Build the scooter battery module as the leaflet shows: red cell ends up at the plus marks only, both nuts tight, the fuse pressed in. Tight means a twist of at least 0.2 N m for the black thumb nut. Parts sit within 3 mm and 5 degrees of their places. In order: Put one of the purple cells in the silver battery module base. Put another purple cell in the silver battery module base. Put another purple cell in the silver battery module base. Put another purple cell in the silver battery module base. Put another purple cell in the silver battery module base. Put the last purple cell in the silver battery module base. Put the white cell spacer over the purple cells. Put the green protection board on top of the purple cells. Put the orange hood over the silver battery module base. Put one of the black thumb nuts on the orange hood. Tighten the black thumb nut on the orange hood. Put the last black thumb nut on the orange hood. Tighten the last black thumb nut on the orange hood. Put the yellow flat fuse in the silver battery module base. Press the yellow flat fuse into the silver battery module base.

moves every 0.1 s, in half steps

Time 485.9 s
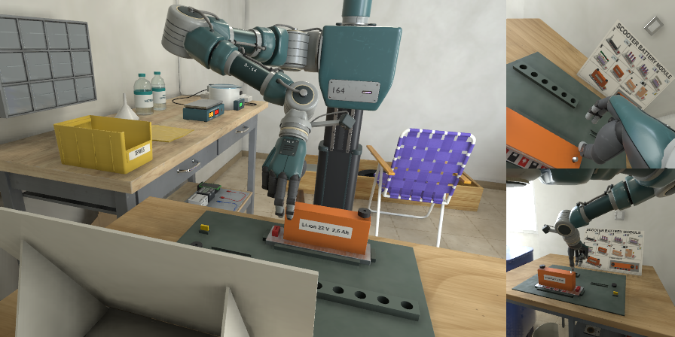C520 R519577406500600500470500405042t515518624i524575625m506575625r490541566l478539559e462494464

R433514503498462499500e449506586
R433514503500462500500e453516588
R433516503500462500500e462526584
R431514502500462500500e471520575
R433514503500462500500e478516567
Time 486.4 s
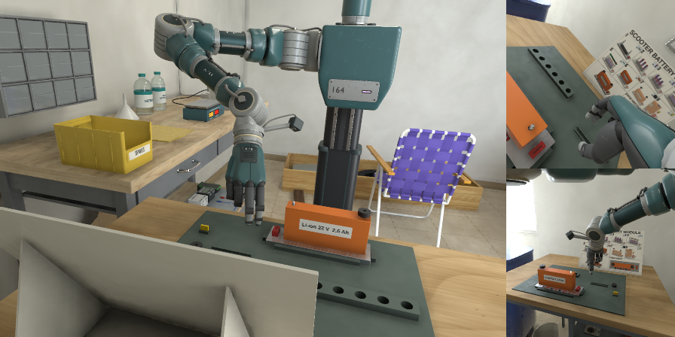C520 R501581406500600500504500400042t515518624i524575625m506575625r490541566l478539559e450497485

R434514501500462500500e482514559
R434514501500462500500e486516552
R434512501497462501500e492508536
R437512503497464501500e495504527
R438512501499466502500e497514514
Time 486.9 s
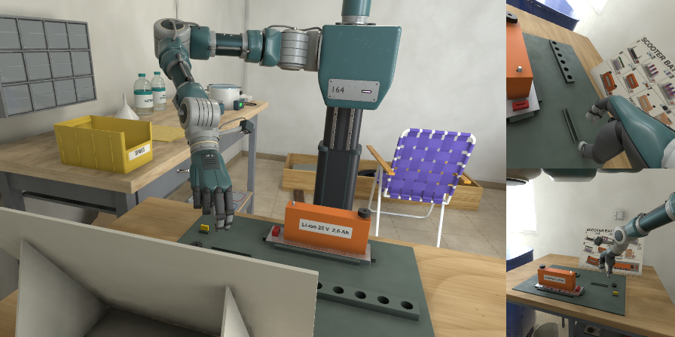C520 R483584406500600500536500407042t515518624i524575625m506575625r490541566l478539559e447500497

R438514501502466501500e496526516
R449520502500468500500
R469534504498478499500
R485534503500488500500
R497520501
